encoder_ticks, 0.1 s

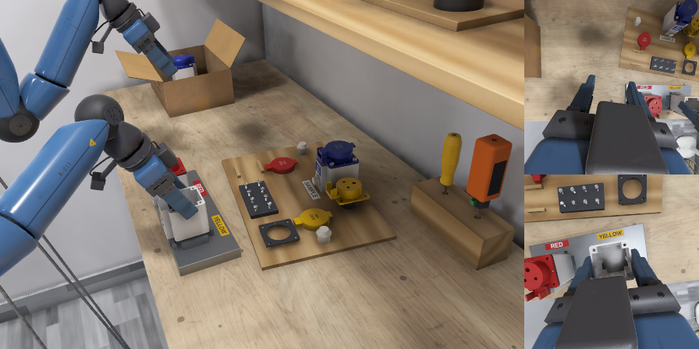R joints -43 -15 124 -19 -88 41, 369 -43 107, 47 0 -88, 0 -100 0, 68. L joints 18 -2 142 14 -110 -18, 441 279 258, 52 -7 -85, -14 -99 0, 58. Torso joints 830. Base. Camera 264 -786 614, 28 79 -54, 92 -38 -7
1557,1873,3464,1834,1049,2510,68,2254,2021,3661,2210,800,1848,58,830,0,0,2048

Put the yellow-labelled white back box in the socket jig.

1560,1871,3455,1837,1063,2505,64,2254,2021,3661,2210,800,1848,58,830,0,0,2048
